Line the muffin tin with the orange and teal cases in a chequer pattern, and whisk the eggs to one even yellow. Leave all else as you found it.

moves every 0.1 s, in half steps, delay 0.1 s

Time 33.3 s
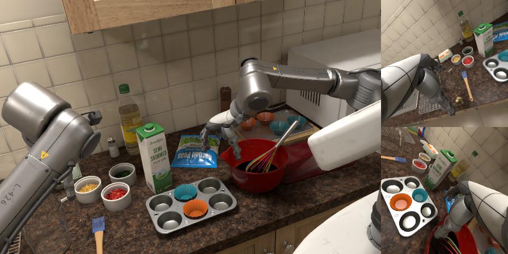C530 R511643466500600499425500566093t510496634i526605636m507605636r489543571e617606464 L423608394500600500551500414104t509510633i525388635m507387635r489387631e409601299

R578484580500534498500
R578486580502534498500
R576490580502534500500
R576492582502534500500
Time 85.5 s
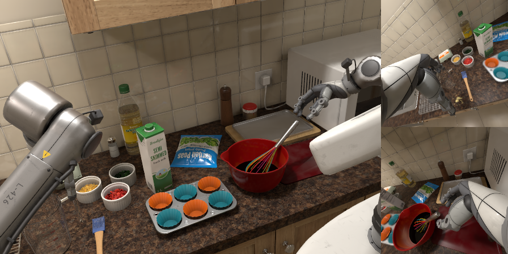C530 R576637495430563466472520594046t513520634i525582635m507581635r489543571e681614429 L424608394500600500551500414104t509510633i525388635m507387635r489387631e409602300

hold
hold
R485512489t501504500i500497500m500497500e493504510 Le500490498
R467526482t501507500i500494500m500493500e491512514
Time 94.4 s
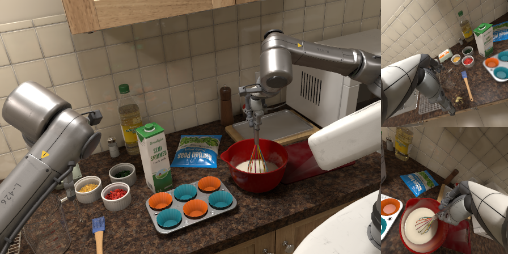C530 R534631475501600500481500598008t516537634i526560635m506563637r489543571e624598462 L423608394500600500551500414104t509510633i525388635m507387635r489387631e410601299

hold
hold
hold
hold
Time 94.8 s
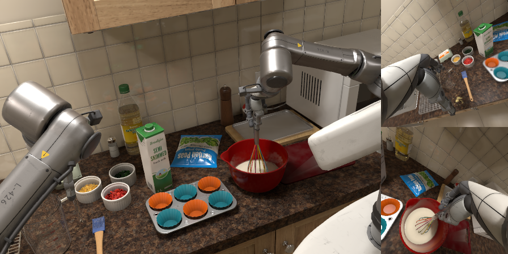C530 R534631475501600500481500598008t516537634i526560635m506563637r489543571e624598462 L423608394500600500551500414104t509510633i525388635m507387635r489387631e410601299

hold
hold
hold
hold
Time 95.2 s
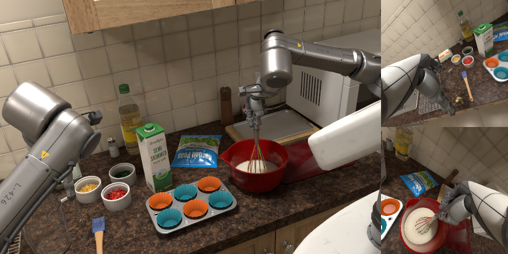C530 R534631475501600500481500598008t516537634i526560635m506563637r489543571e624598462 L423608394500600500551500414104t509510633i525388635m507387635r489387631e410601299

hold
hold
hold
hold
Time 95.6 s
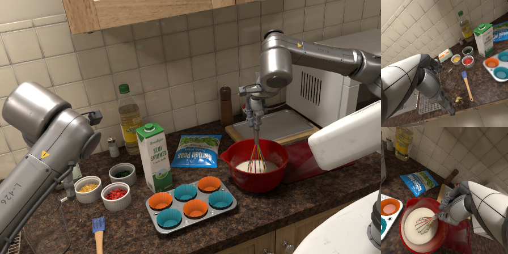C530 R534631475501600500481500598008t516537634i526560635m506563637r489543571e624598462 L423608394500600500551500414104t509510633i525388635m507387635r489387631e410601299

hold
hold
hold
hold
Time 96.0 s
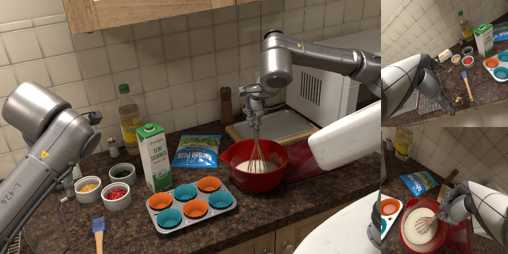C530 R534631475501600500481500598008t516537634i526560635m506563637r489543571e624598462 L423608394500600500551500414104t509510633i525388635m507387635r489387631e410601299

hold
hold
hold
hold
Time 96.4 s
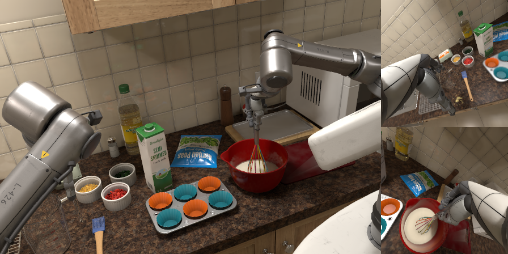C530 R534631475501600500481500598008t516537634i526560635m506563637r489543571e624598462 L423608394500600500551500414104t509510633i525388635m507387635r489387631e410601299

hold
hold
R470498496500500502500
R453496487
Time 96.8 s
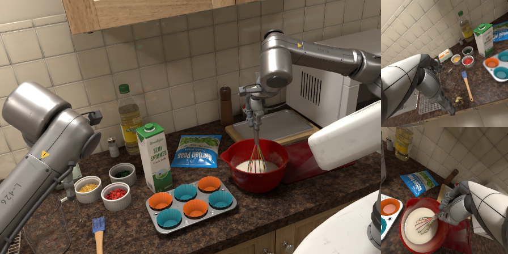C530 R534631475500600500481500598008t516537634i526560635m506563637r489543571e624598462 L423608394500600500551500414104t509510633i525388635m507387635r489387631e410601299

R498496458e498472496
R569498442e569468482
R608496506
R591498589
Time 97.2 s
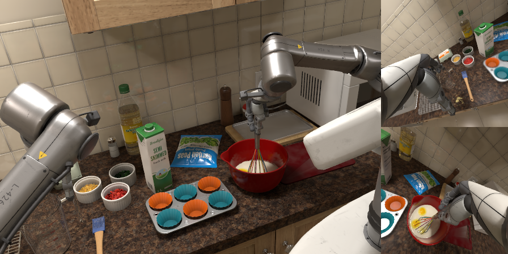C530 R537631468500600500480500598008t516537634i526559635m506563637r489543571e624594461 L423608394501600500551500414104t509510633i525388635m507387635r489387631e410600298

R505500628
R414502606500498500500
R367502513
R380498418
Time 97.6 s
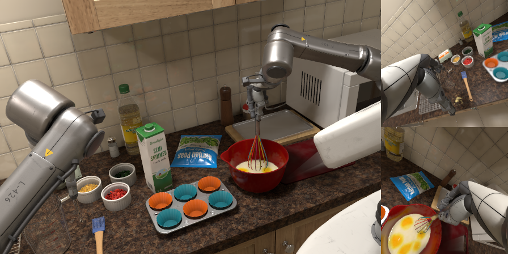C530 R530632488500600498480502598008t516538634i526560635m506564637r489544571e621597462 L423608395500600499551499414104t509510633i525388635m507387635r489387631e410601299

R473492364
R571492374e545474486
R632496459e620474470
R633500553e636488461
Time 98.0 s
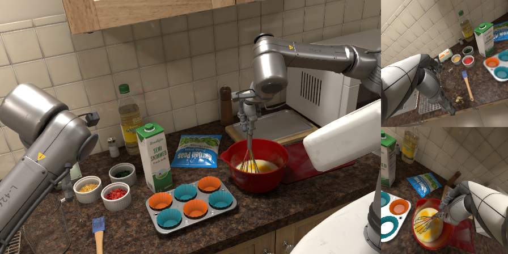C530 R536631467499600502480498598008t516538634i526560635m506564637r489544571e627592460 L423607393500600500551500414104t509510633i525388635m507387635r489387631e410600298

R558502619e563508483
R463502632
R384500566
R361498475
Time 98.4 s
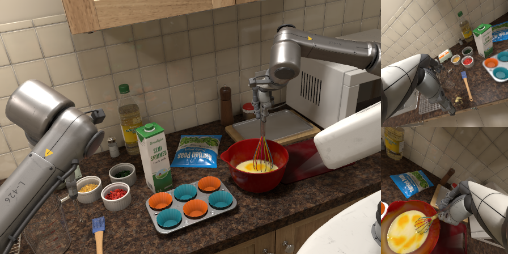C530 R534632489500600499480501598008t516538634i526560635m506564637r489544571e626594461 L424608395500600499551500414104t509510633i525388635m507387635r489387631e410601299

R420494390
R510492356
R601494407
R645498492
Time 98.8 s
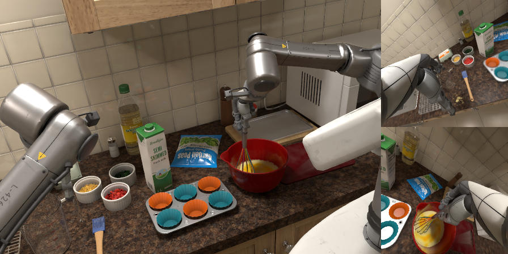C530 R527631468500600501479499598008t516538634i526559635m506564637r489544571e617592462 L423608394500600500551500414104t509510633i525388635m507387635r489387631e410600298

R604502586
R525502636
R426500606
R366498535
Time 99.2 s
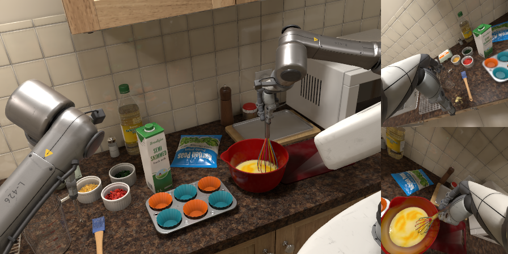C530 R543631486499600499480500598008t516538634i526560635m506564637r489544571e635593458 L424607394500600500551500414104t509510633i525388635m507387635r489387631e410601299

R379496434
R447494367
R553494375
R628496433
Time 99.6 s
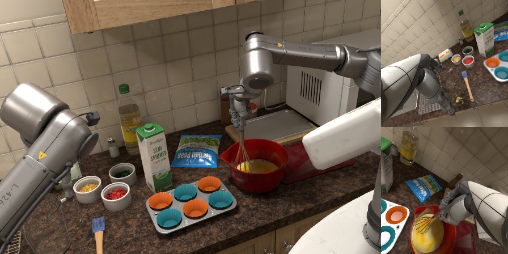C530 R527631469500600501480499598008t516538634i526560635m506564637r489544571e618592462 L422608394500600500551500414104t509510633i525388635m506387635r489387631e410600298

R630500535
R580500612
R479500629
R395500589
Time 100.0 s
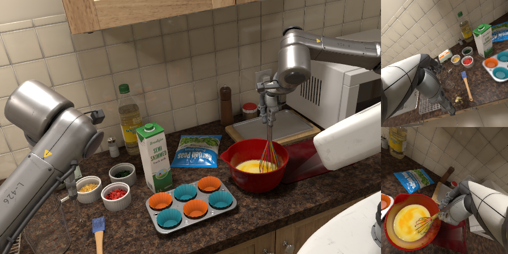C530 R545631482499600500480500598008t516538634i526560635m506564637r489544571e636593457 L424607394500600500551500414104t509510633i525388635m506387635r489387631e410600299

R366498491
R397496400
R493492361
R586494384
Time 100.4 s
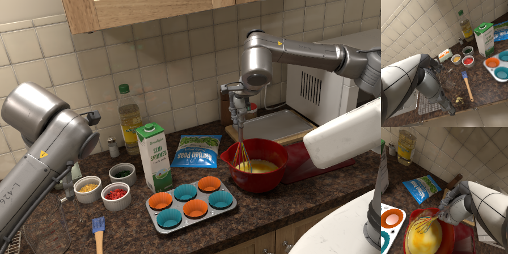C530 R522631476500600500480500598008t516538634i526560635m506564637r489544571e616593462 L422608394500600500551499414104t509510633i525388635m507387635r489387631e410600299

R635498477
R622502571
R537502626
R445500625
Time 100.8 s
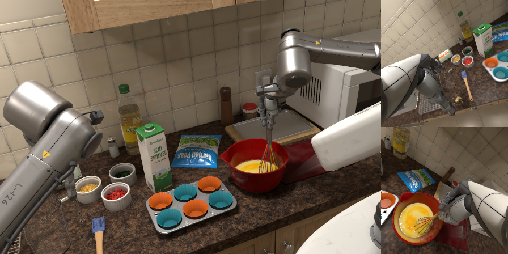C530 R545631477499600501480499598008t516538634i526560635m506564637r489544571e635593458 L424607394500600500551500414104t509510633i525388635m507387635r489387631e410600299

R377500548
R366498453
R436494378
R529492359
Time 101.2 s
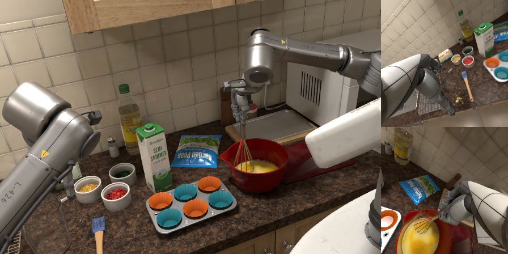C530 R523632482500600499480501598008t516538634i526560635m506564637r489544571e618594462 L423608395500600499551499414104t509510633i525388635m507387635r489387631e410601299

R614494424
R641498514498500500500
R589500599
R505500636
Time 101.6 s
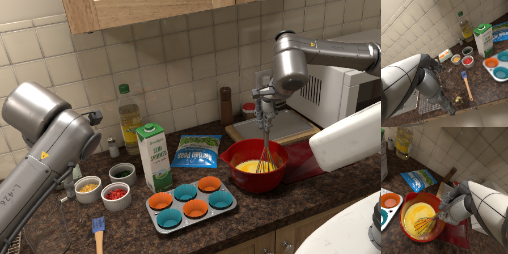C530 R545631476499600500480500598008t516538634i526560635m506564637r489544571e635593458 L425607394500600500551500414104t509510633i525388635m507387635r489387631e410600299

R411502593
R361500515
R392496418
R467494360
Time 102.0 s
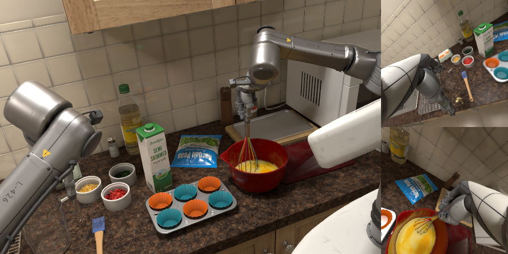C530 R525631486500600498480502598008t516538634i526560635m506564637r489544571e621595462 L423608395500600499551499414104t509510633i525388635m507387635r489387631e410601299

R570494384
R633494451
R608500542
R539502598
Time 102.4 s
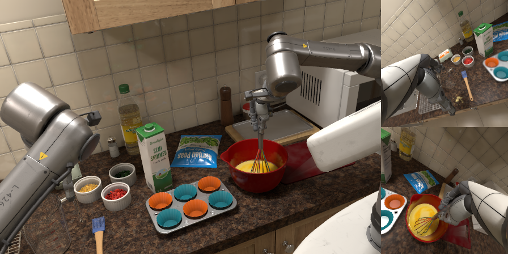C530 R540631468499600501480499598008t516538634i526559635m506564637r489544571e627592460 L424607393500600500551500414104t509510633i525388635m507387635r489387631e410600298

R472502571
R442500507
R455496478
hold
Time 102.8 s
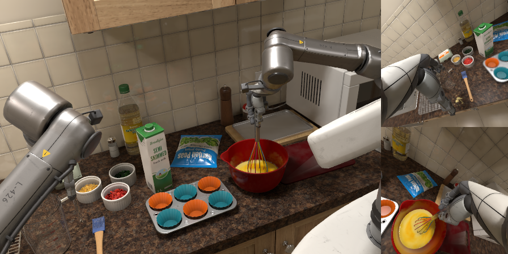C530 R533631478500600499480501598008t516538634i526559635m506564637r489544571e625594461 L423608394500600500551499414104t509510633i525388635m507387635r489387631e410600299

R504496494
hold
hold
hold
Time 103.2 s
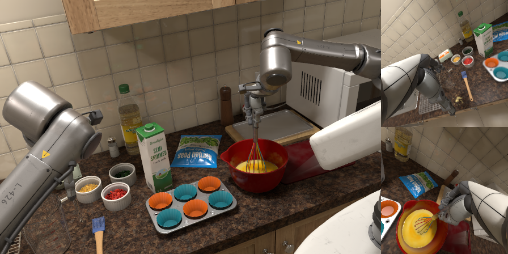C530 R534631478500600500480500598008t516538634i526559635m506564637r489544571e625594461 L424607394500600500551500414104t509510633i525388635m507387635r489387631e410600298

R500498500
R502498500
hold
hold
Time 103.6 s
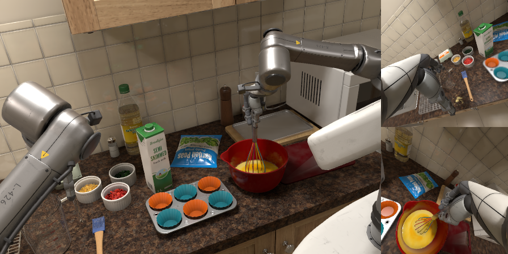C530 R533631478500600500480500598008t516538634i526559635m506564637r489544571e625594461 L423608394500600500551500414104t509510633i525388635m507387635r489387631e410600298

R502498500
hold
hold
hold
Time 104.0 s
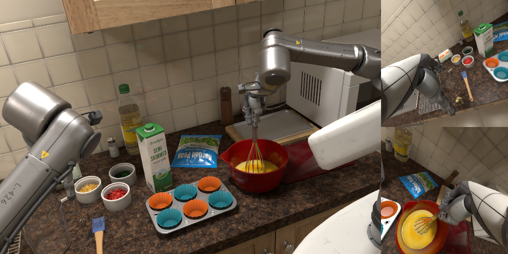C530 R533631478500600500480500598008t516538634i526559635m506564637r489544571e625594461 L423608394500600500551500414104t509510633i525388635m507387635r489387631e410600298

hold
hold
hold
hold
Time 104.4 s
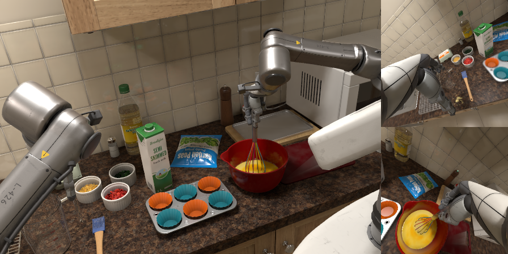C530 R533631478500600500480500598008t516538634i526559635m506564637r489544571e625594461 L423608394500600500551500414104t509510633i525388635m507387635r489387631e410600298

hold
hold
hold
hold
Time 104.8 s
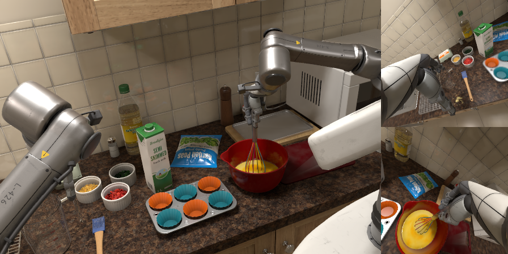C530 R533631478500600500480500598008t516538634i526559635m506564637r489544571e625594461 L423608394500600500551500414104t509510633i525388635m507387635r489387631e410600298

hold
hold
hold
hold
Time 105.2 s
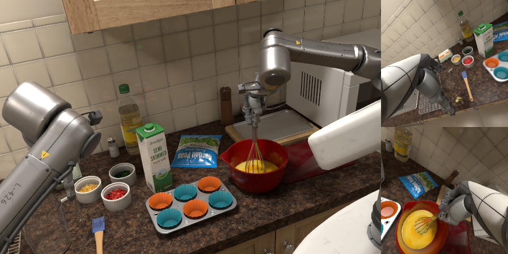C530 R533631478500600500480500598008t516538634i526559635m506564637r489544571e625594461 L423608394500600500551500414104t509510633i525388635m507387635r489387631e410600298

hold
R524498469
R546498454502502502500
R566498505
